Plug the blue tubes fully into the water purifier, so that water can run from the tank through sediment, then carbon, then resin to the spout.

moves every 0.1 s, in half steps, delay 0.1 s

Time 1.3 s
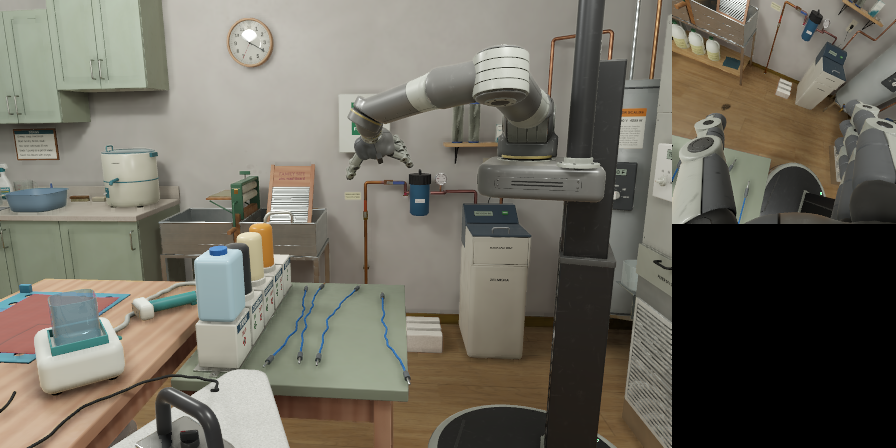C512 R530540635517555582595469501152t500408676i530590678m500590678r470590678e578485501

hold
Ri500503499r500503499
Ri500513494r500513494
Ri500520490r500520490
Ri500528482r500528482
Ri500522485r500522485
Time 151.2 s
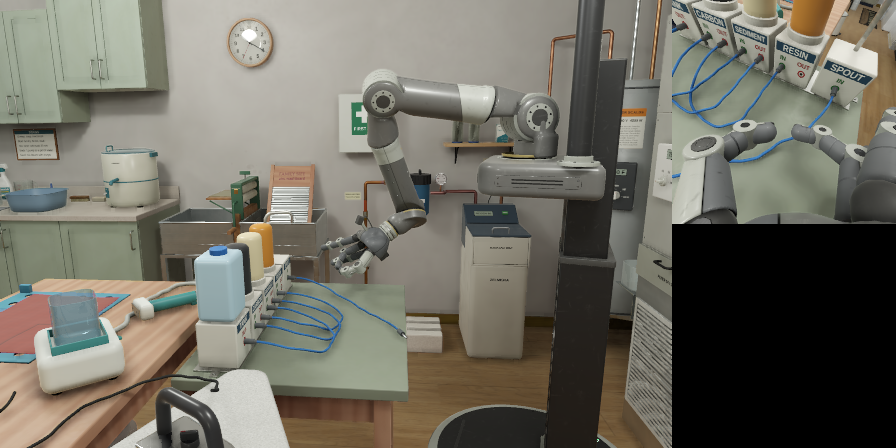C512 R500615606420556477467492594017t500479658i530625657m500519660r470619662e528489582

R564500455499462502500r500503497e496520514
R560500457499462502500r500503497e497526505
R555500457500460500500
R548502457501460498500
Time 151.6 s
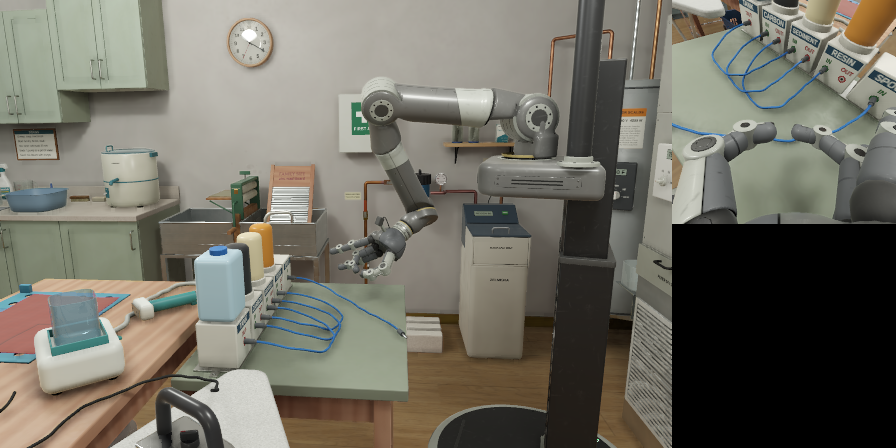C512 R514614596429555456442491581017t500479658i530625657m500519660r470616664e528494584

R544502456501462498500r500506495
R540502459501464498500r500506495e500520467
R535502458501464498500e500518458
R531504458504464498500r500505496e504518448
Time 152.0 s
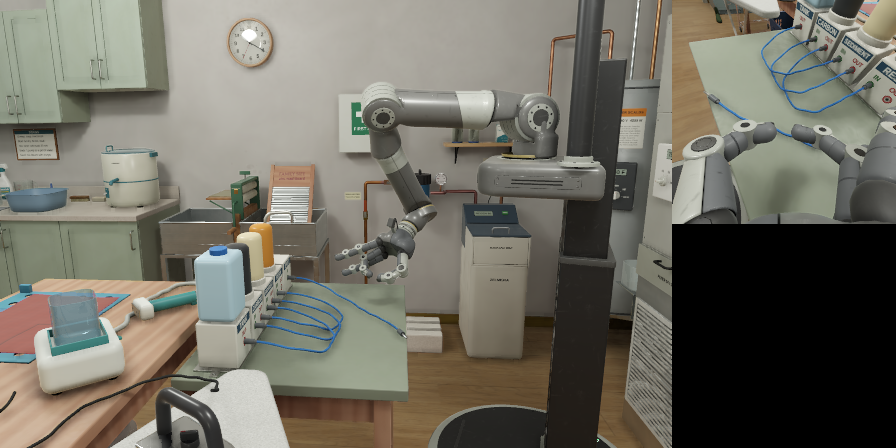C512 R524615586446557438421491561017t500479658i530625657m500519660r470618663e527497579

R525504459506464499500r500505496
R520504461506464499500r500505496
R515506460507464497500r500504496
R511506460507464497500r500503497e516512430
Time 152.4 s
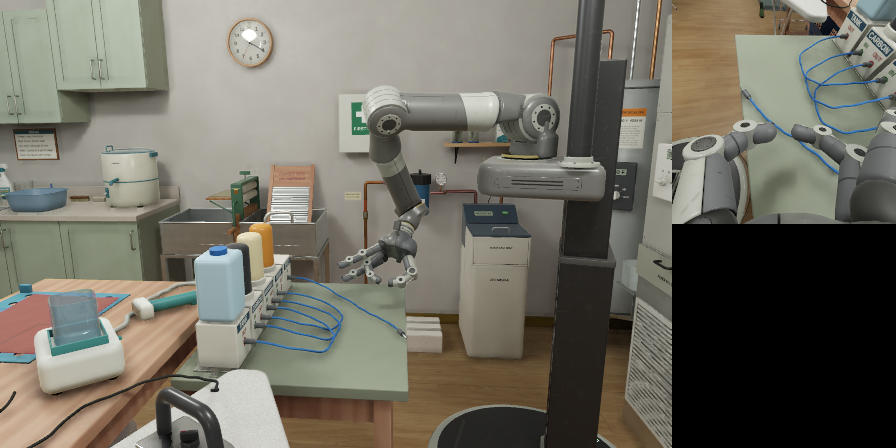C512 R530616575468561427406490533017t500479658i530625657m500519660r470622659e529501563

R507506459507464500500e519514427
R507508459509464501500
R505510458510466499500
R505512458510466499500
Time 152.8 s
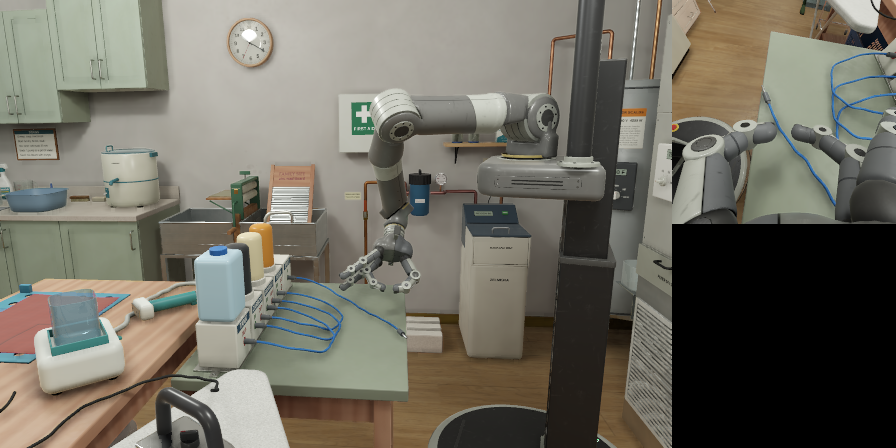C512 R532618567487565425401489508017t500479658i530625657m500519660r470624657e533503551

R504516455512466500500e536518423
R504524453513466501500e546524415
R506532449515468502500
R506538452517474503500
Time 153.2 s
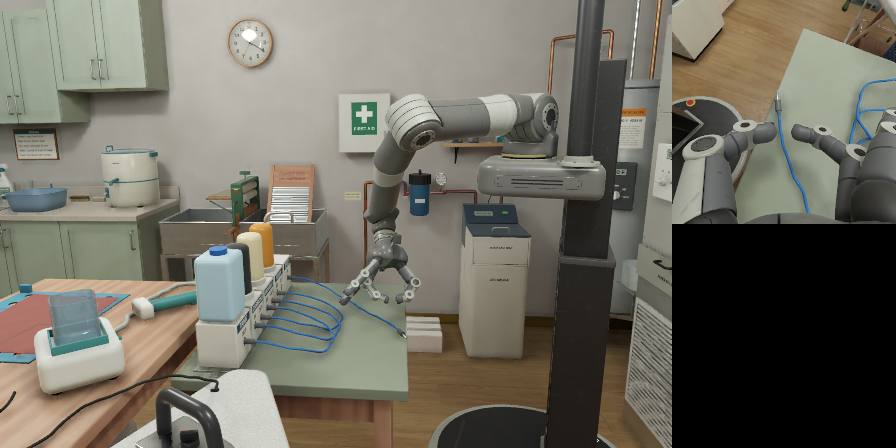C512 R533623556508573432403490478017t500479658i530625657m500519660r470624657e543508530

R504542463516484505500
R501534475511494505500
R502516489
hold
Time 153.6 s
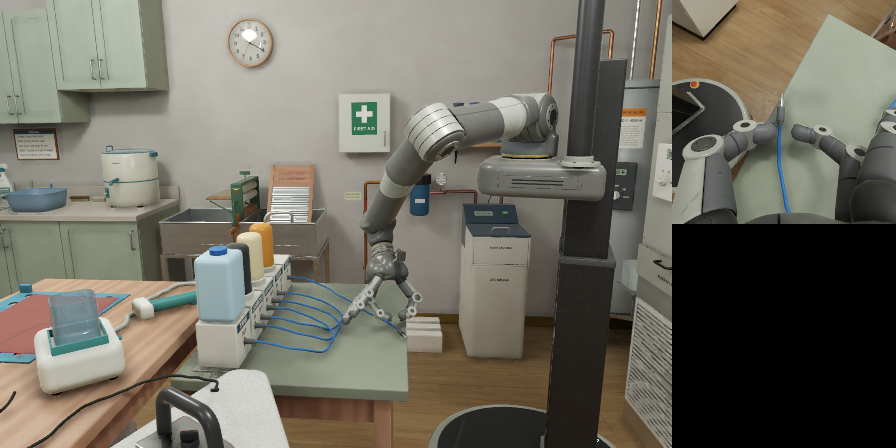C512 R534630550511578439405490470017t500479658i530625657m500519660r470624657e550512521

R502498501500500500500
R500500500e506508494
Re505508496
hold
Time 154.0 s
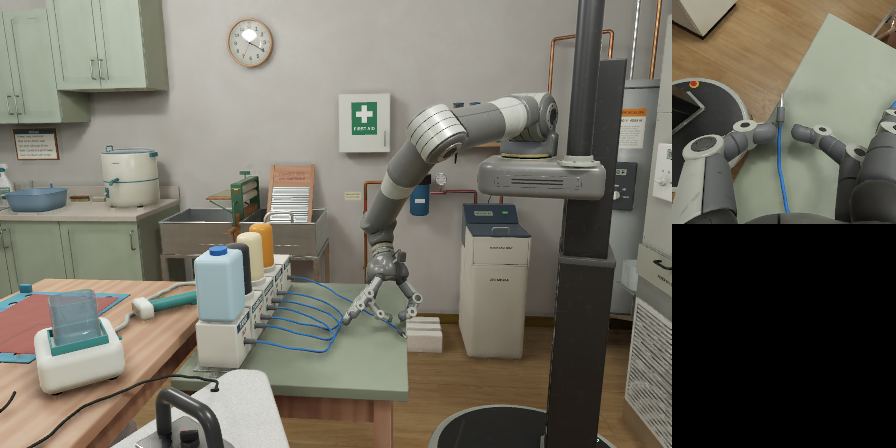C512 R534630550511579439405490470017t500479658i530625657m500519660r470624657e551513520

R502502497
R507510485504502500500
R510518480
R510524485504500500500
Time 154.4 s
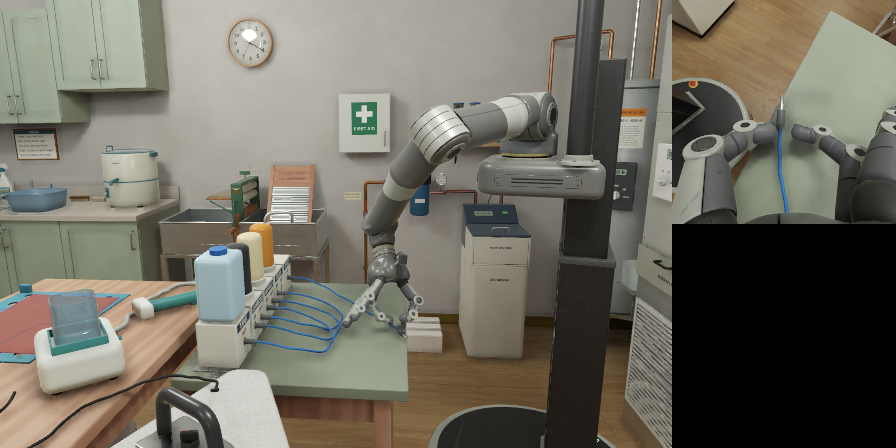C512 R535632548511580440405491470017t500479658i530625657m500519660r470624657e553513519

R504524493
R501518498
R500510500
hold
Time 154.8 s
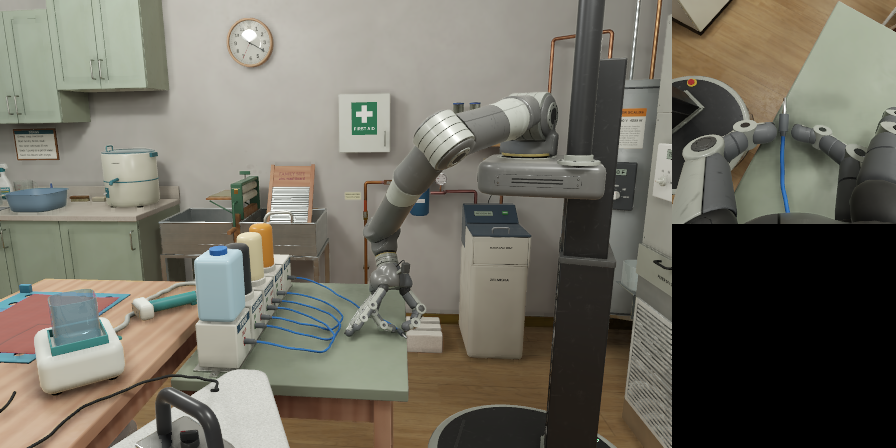C512 R536636546511580442405491470017t500479658i530625657m500519660r470625657e554516517

Rt500499500
hold
Rt500499501
Rt500504501m500495500
hold
Rm500495500
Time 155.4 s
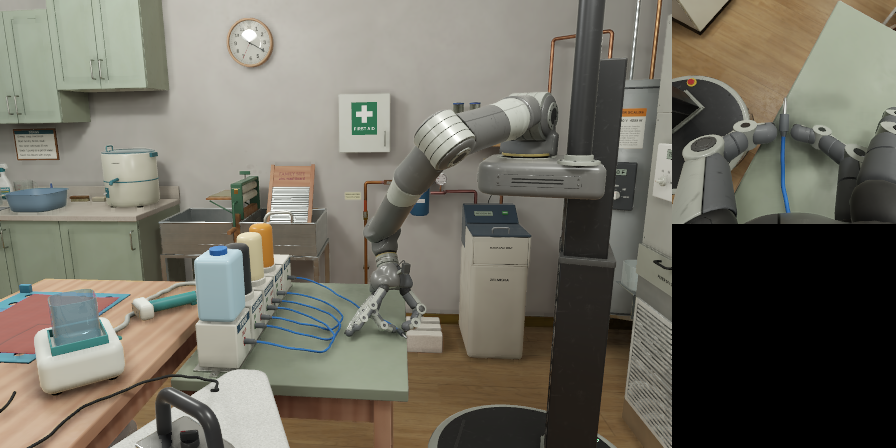C512 R536637546511581442405491470012t500481657i530625657m500516660r470625657e554516517

Rt500504501m500495500
Rm500495500
Rt500503501m500499500
R498504499t500501499i500499501m500495497r500498502
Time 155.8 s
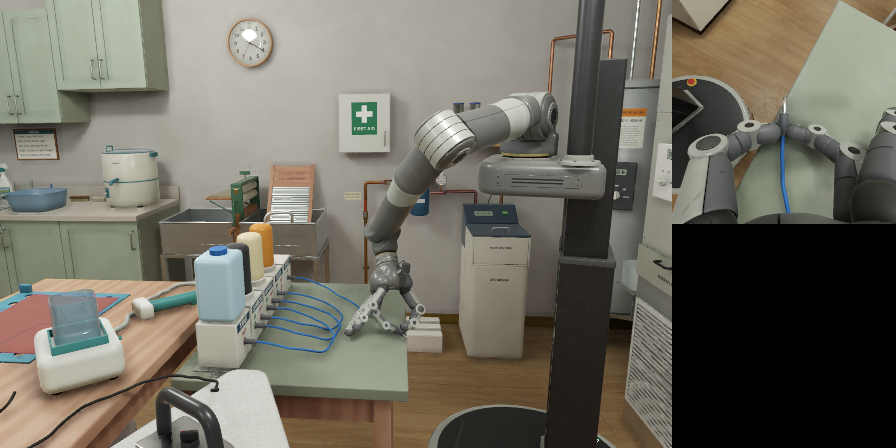C512 R536636546511581442405491470006t500484658i530625657m500513661r470625657e554516517

Rt500501498i500497502r500495504
Rt500502499i500497503m500493497r500494505
Rt500503499i500497502r500493505
Ri500495504m500495498r500494505
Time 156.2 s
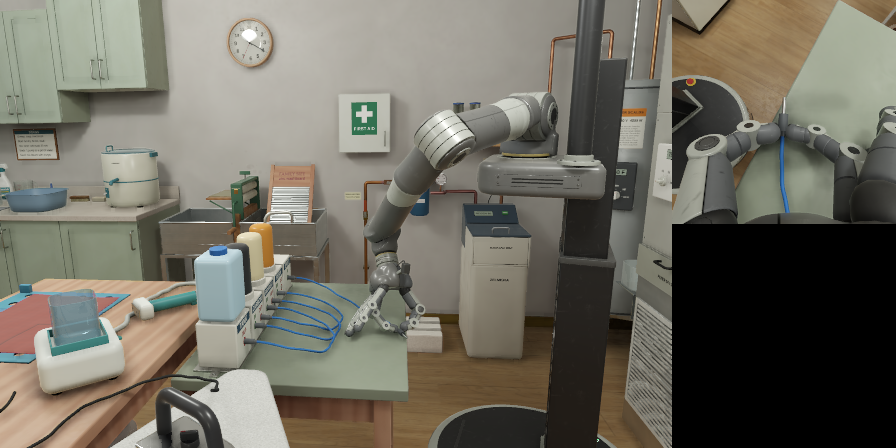C512 R536637546510581442405491470006t500483657i530622659m500512660r470623658e554516517

Ri500496503
Ri500496503r500496504
R500498500r500495505
R502488501498502499500r500493505
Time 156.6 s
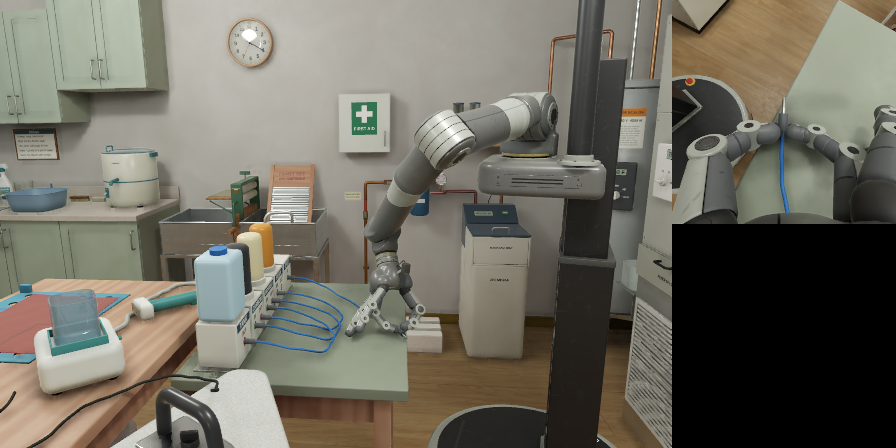C512 R536636546510581442405490470006t500483658i530617663m500512660r470623659e554516517

R500472507495506497500r500496503e485480512
R496454518490516496500e470468529
R492450528486524496500r500499501e458464545
R490458534485528498500i500499501r500497502
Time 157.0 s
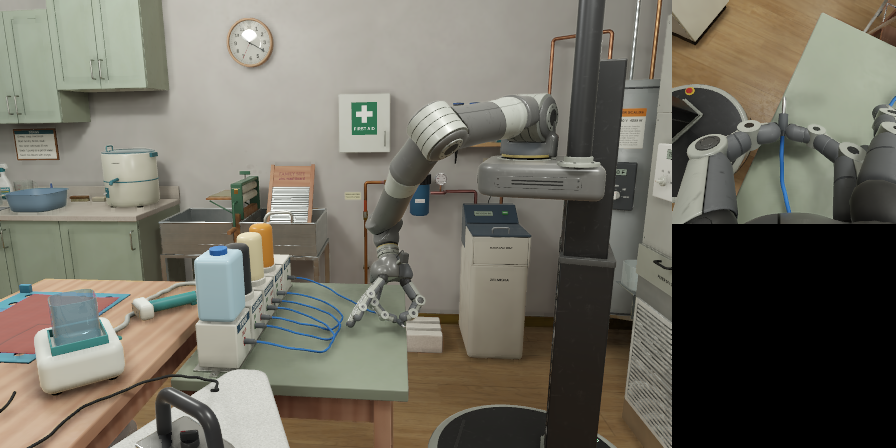C512 R535629549506578437403490479006t500483658i530616664m500512660r470618663e551511520

R489470536486532500500i500498502
R488480535486532500500i500497502r500497502
R487484536486532500500i500496502r500497502
R487486536486534500500i500497502e462490568
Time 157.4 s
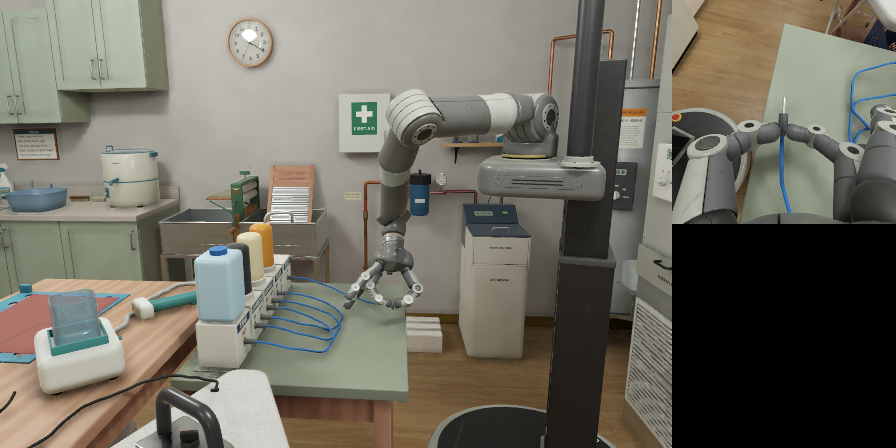C512 R532623556489570430401489504006t500483658i530614666m500512661r470614665e541504534

R487488536487534501500i500498501
R485492535491532504500
R483494534492534505500
R481494535492534505500
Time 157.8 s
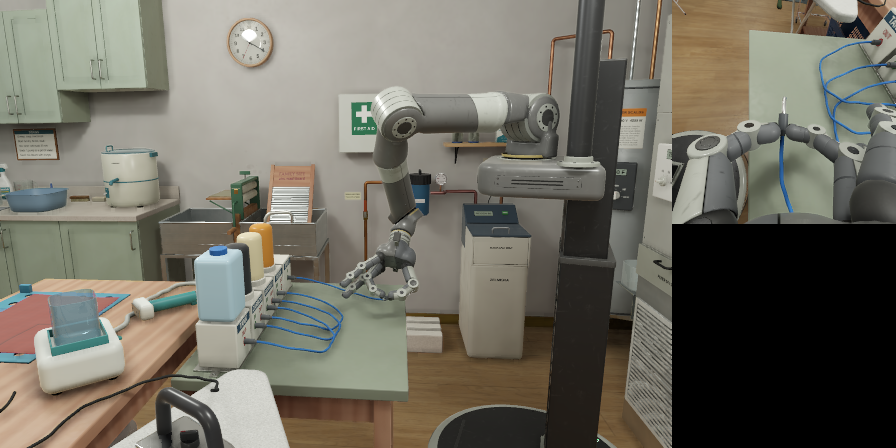C512 R528620565469564429406489531006t500483658i530611667m500512661r470612666e533502549

R479494534493534503500r500499501e484492552
R477494533495534504500e489492545
R475496532497536505500e490488543
R473498532498536503500e492486535
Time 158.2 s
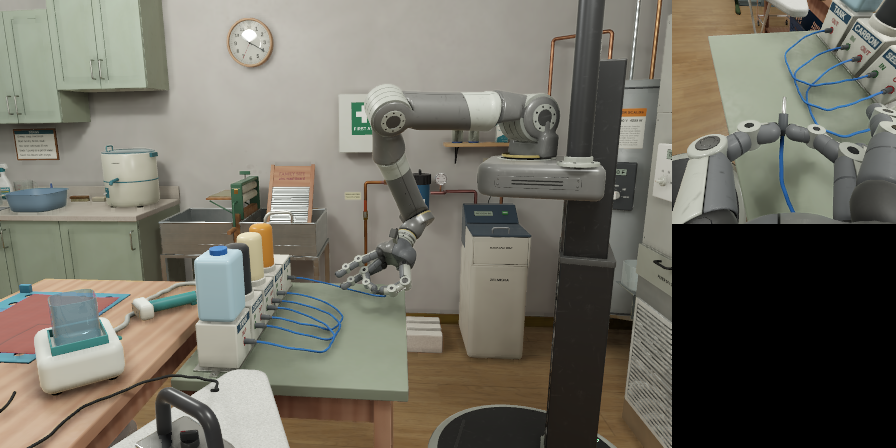C512 R523619572449559438418488556006t500483658i530611667m500512661r470612667e530500562

R471498531501534503500
R469500530502536501500i500501500
R468500529502536501500i500502499r500501499
R466500528502536501500i500502499r500502498e502484501
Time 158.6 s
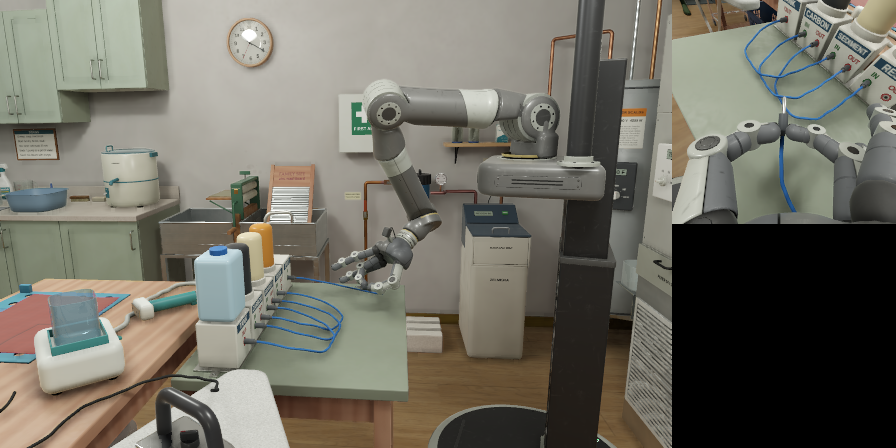C512 R515619581431558457439487578006t500483658i530612667m500512661r470611667e529495570

R465502530503536499500i500502499r500503498
R464504527504534498500i500502498r500503498
R463502529504534498500i500502498
R460504530504536498500r500501499e508480472
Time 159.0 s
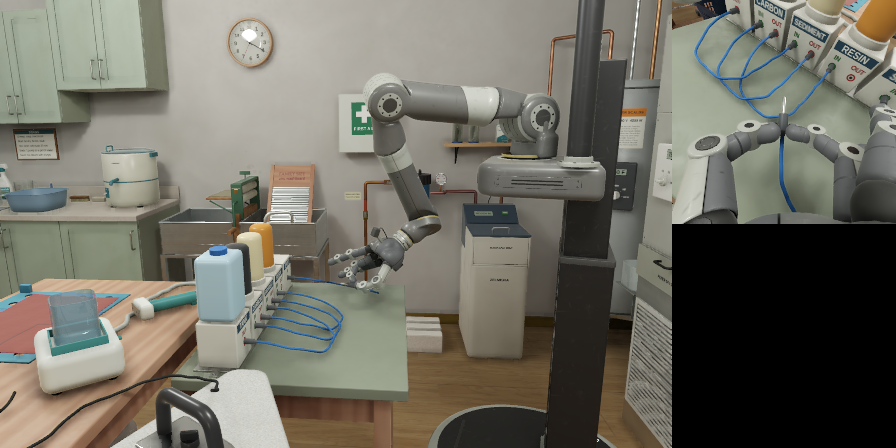C512 R507619587424559475459486590006t500483658i530614666m500512661r470614665e529492569

R460504527504536498500i500502499r500501499
R458506526503536495500
R454508528504536493500e513478464
R447508528504534493500e513482464
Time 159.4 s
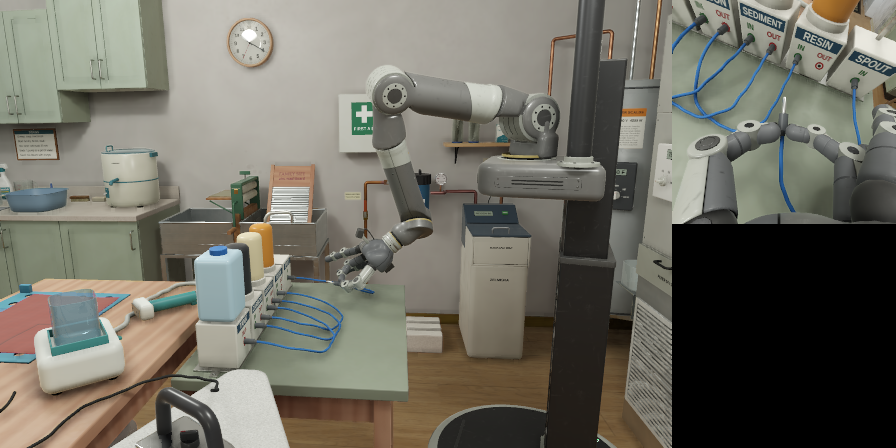C512 R498621594422562498485485598006t500483658i530616664m500512661r470615664e531488564

R441512527504534493500e512484465
R433518529503534492500e510492473
R429520527502530489500e508498476
R435522521502520489500
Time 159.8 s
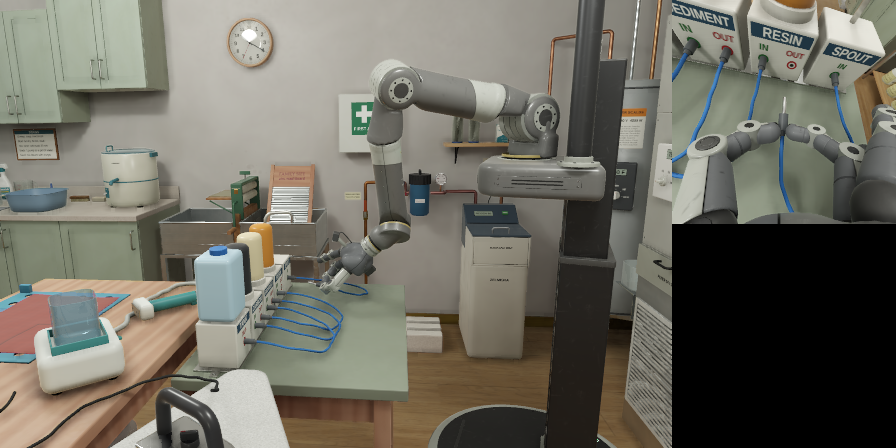C512 R484624601427566518510484598006t500483658i530616664m500512661r470615664e533485557

R453518511501510491500
R478508505500504496500
R494500501
Rm500494497
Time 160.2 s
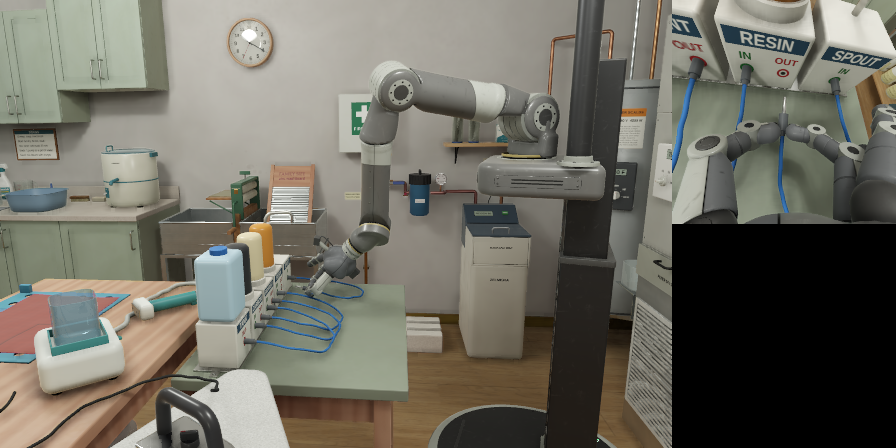C512 R476627603432570524516483597006t500483658i530616664m500512661r470615664e533486557

Ri500498501r500499501
R494500501i500497502r500498502
R487500501i500496502r500497503
R480502502i500497502r500497502
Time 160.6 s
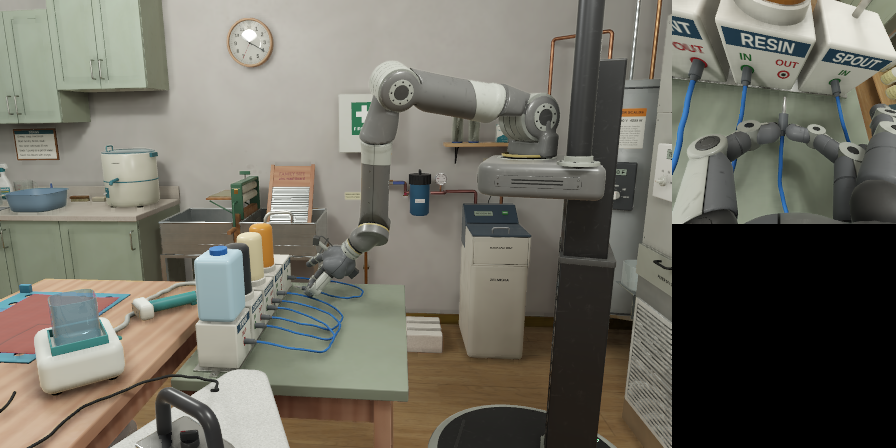C512 R475627603432569524516483597006t500483658i530614665m500512660r470615665e533486556

R477502502501498503500
R477500502
R479500503r500499501
R479500503
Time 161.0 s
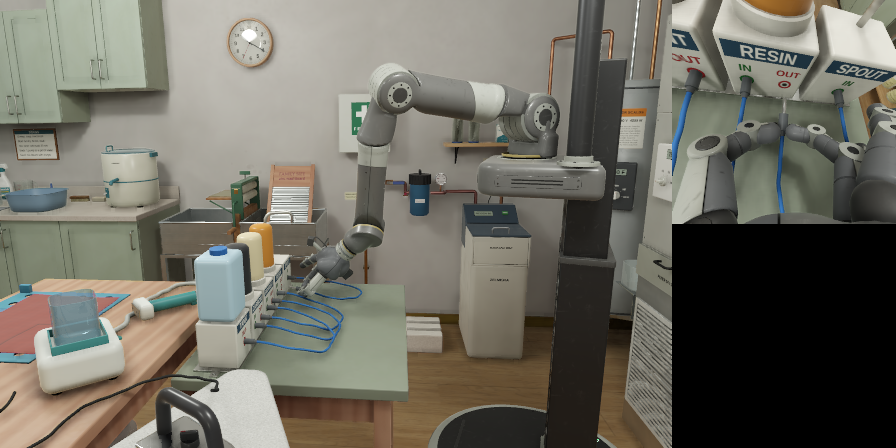C512 R471628604431569523515482597006t500483658i530611667m500512660r470612667e532487558

R482502503
R486502500r500499500
R487502499i500501500r500501499
R488504500i500502499
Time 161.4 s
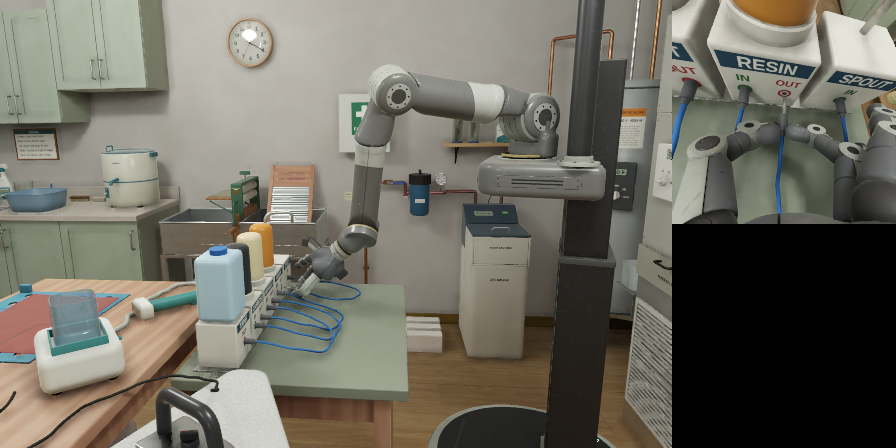C512 R467628604431569523515482597006t500483658i530611667m500512660r470611668e532488559

R490504501r500503498
R490500501499502497500i500502498e503500492
R493494500499506490500i500502498r500503498
R493488500498510485500i500502498
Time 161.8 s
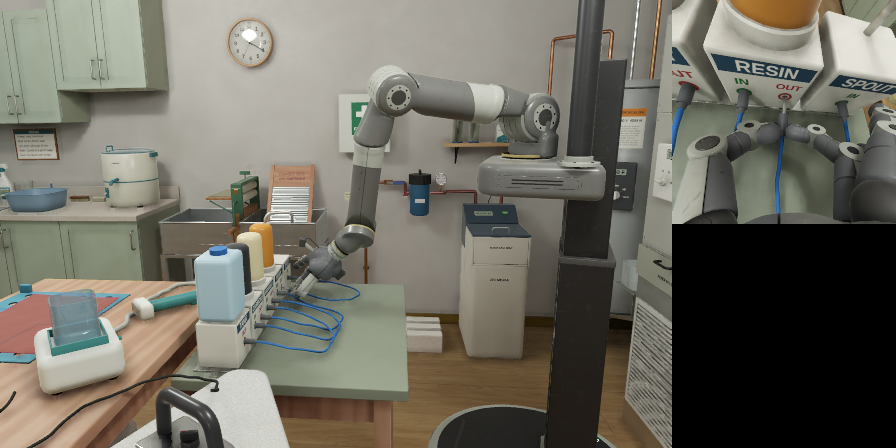C512 R466629605432570523515482597006t500483658i530613666m500512660r470613666e532488559

R491486499497510482500
R490488501498510485500
R486492500497508489500
R488498500499506494500t500504498i500500501m500493496r500499500
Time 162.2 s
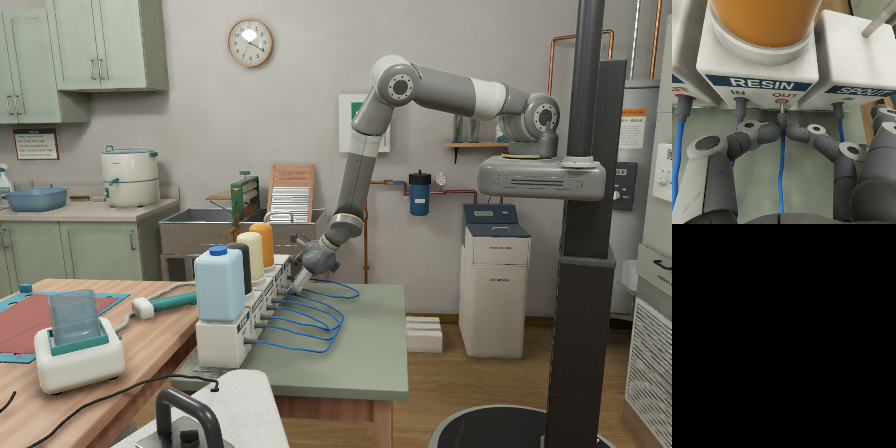C512 R464626605443578526519482597006t500483658i530615664m500512660r470615665e533483559

Rt500505498i500499501m500492496r500498501
Rt500505497i500497502m500491495r500498502
Rt500506497i500499501m500490495r500498502
Ri500497502m500489494r500497502
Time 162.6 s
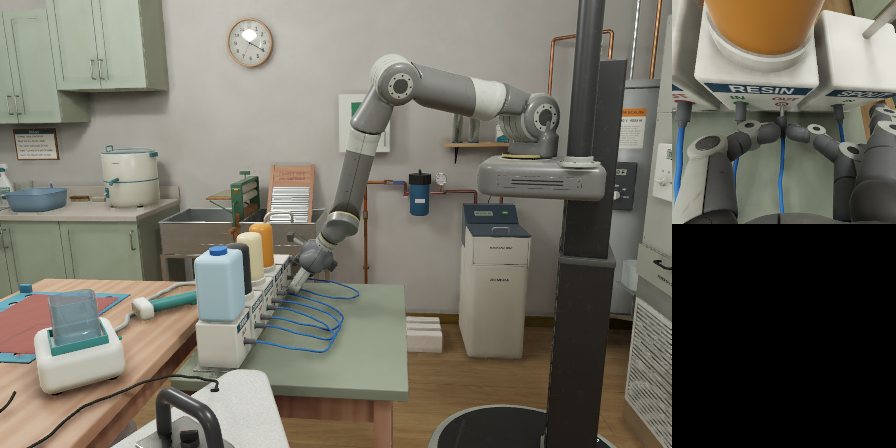C512 R464626605444579526520482596005t500483658i530613666m500512661r470614666e533482559

Ri500498501m500490495r500498501
Rt500501498i500502498m500497497r500504496
Rt500496500i500511492m500505499r500511491
Rt500494500i500513490m500508499r500512491
Rt500493501m500509500r500510493
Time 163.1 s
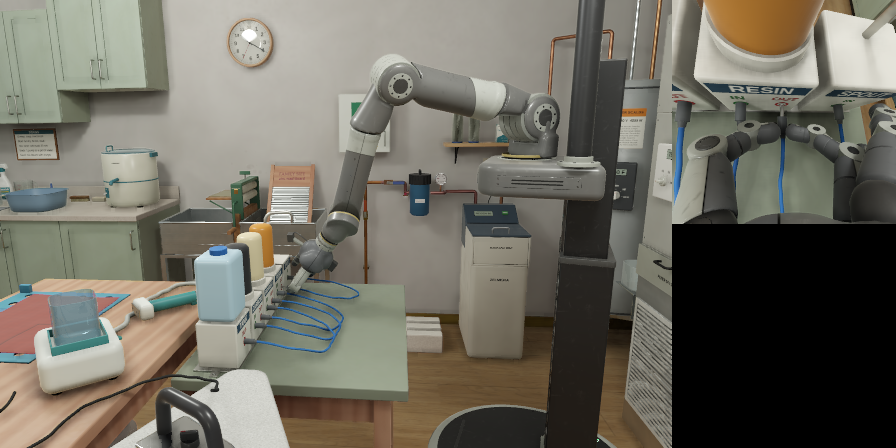C512 R464626605444579526520482596008t500483657i530618662m500514659r470618662e533482559

Rt500494501m500505500
Rt500494501m500502500
hold
R501502494501498506500t500495501
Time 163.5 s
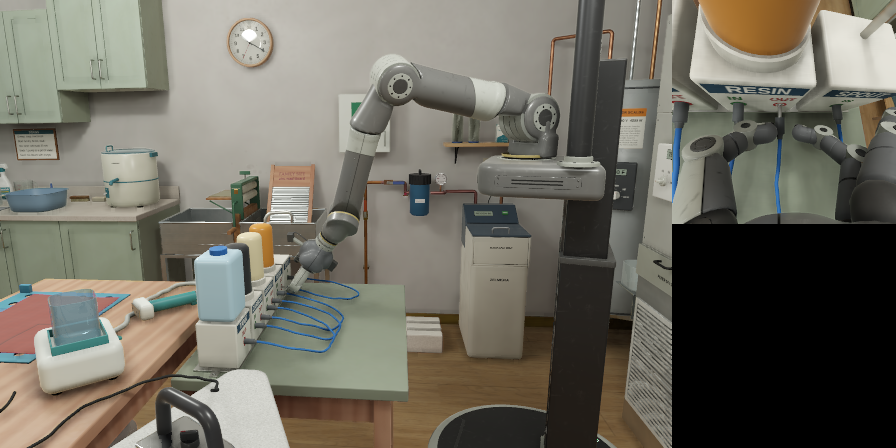C512 R464626606444579527521482596018t500479657i530625657m500520660r470624658e533482559

R511504493503496518500t500495502r500502498
R521508492505492526500
R530510490506490528500t500495502
R529512492505492522500e499548476
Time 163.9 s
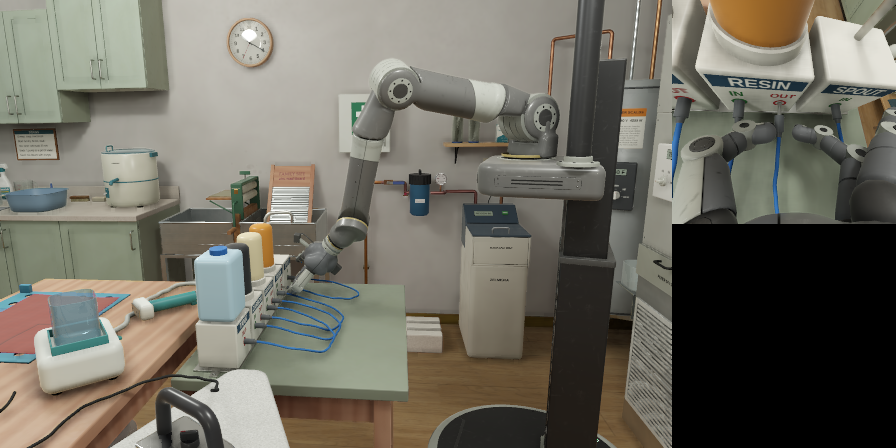C512 R465626605435571526520483597019t500478657i530625657m500520660r470623659e533486557

R515516495e499538483
R505514496502498504500e499520494
R501508498t500498501e499512497
hold
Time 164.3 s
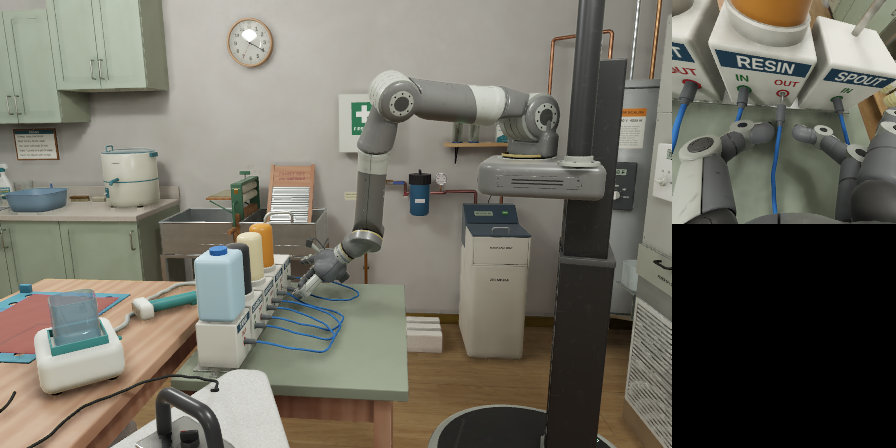C512 R468628604427563525518483597021t500476658i530625657m500520660r470623659e532492555

Rt500499501
hold
Rt500505500m500495500r500502498
Rt500506500
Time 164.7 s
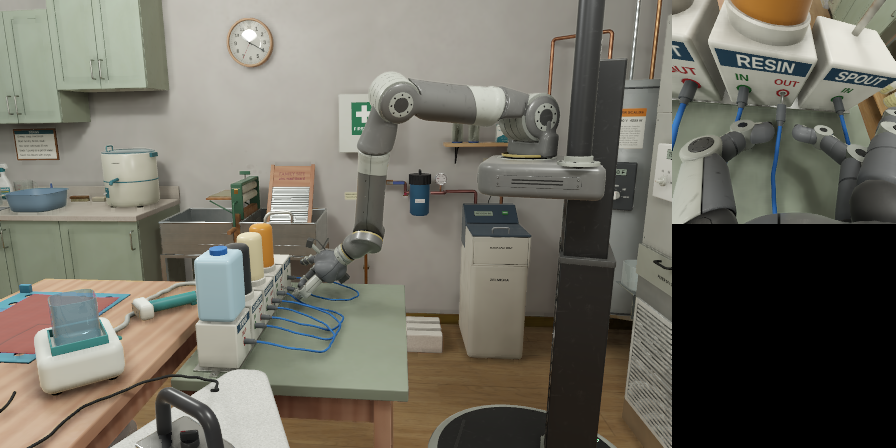C512 R468628604426563525518483597021t500476658i530625657m500520660r470623659e532492555

hold
Rt500504500m500495500
R503502499500500500500t500503500m500495500
Rt500504500
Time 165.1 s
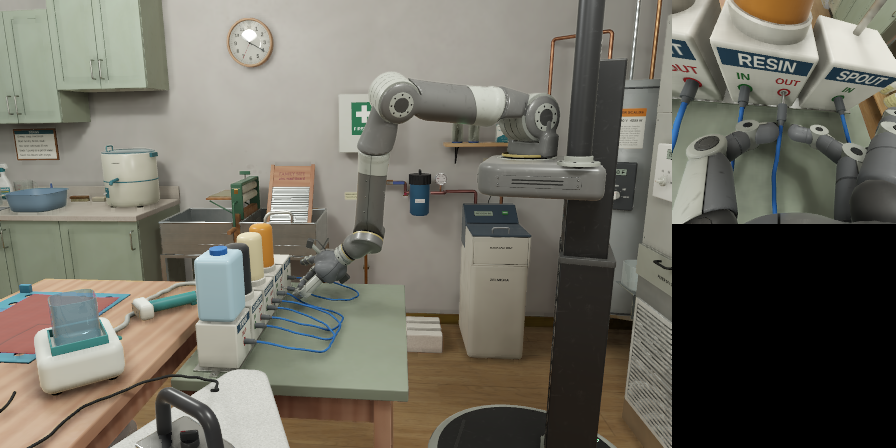C512 R468628604426563525518483597009t500482658i530625657m500514660r470622659e532493555

Rt500504499m500495500
Rt500504499m500495500
Rt500505499
R499502502m500495500
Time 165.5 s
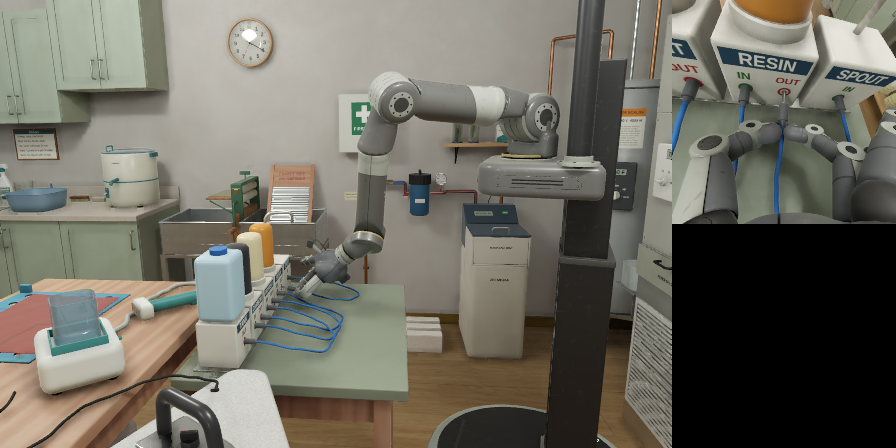C512 R468629604426563525518483597001t500485658i530625657m500509660r470622659e532492555

Rt500505500m500499500
Rt500505497i500499501m500492496r500501499
Rt500510493i500495504m500484490r500498502
Rt500514490i500492507m500477484r500494505
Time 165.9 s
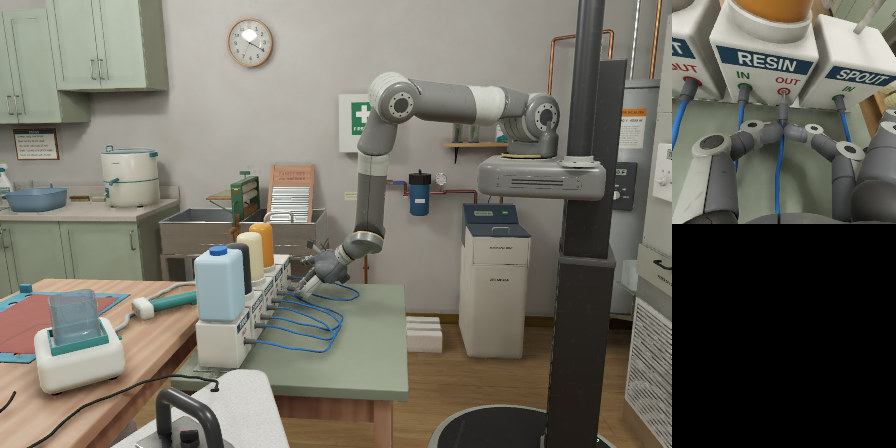C512 R468629604426563525518483597000t500486659i530624657m500509661r470622660e532493555

R499498502i500492507r500492506
R499490502i500492506r500491506
R496488502i500492506r500494504
R491494504i500492505r500498501
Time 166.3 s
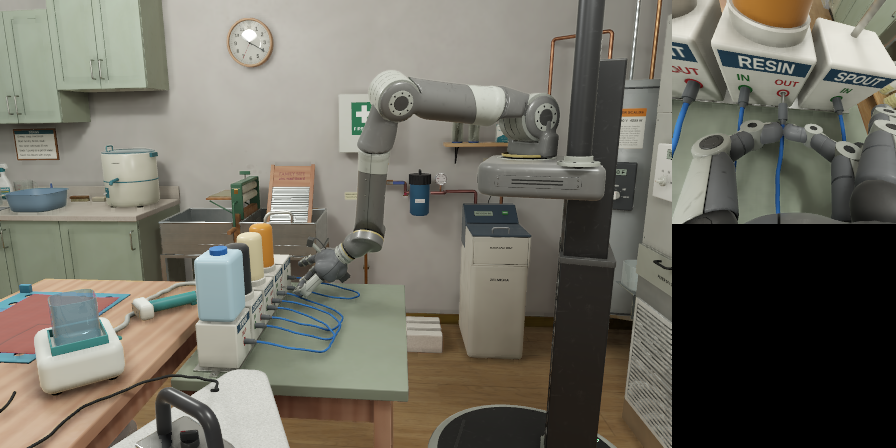C512 R468627604426563525518483597000t500486659i530614666m500509661r470609670e532492555

R486498503500502500500i500492505r500501499
R483498501i500493504
R478498501502502501500i500493504
R473498502i500493504
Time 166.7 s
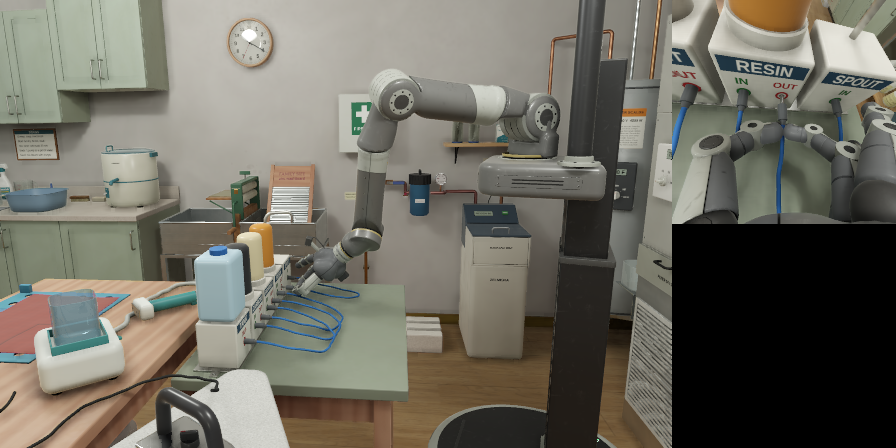C512 R467627605427564525519483597000t500487659i530605671m500509661r470604673e532491555

R472498504
R469500504499502502500i500496502r500504497
R465500504
R459498505
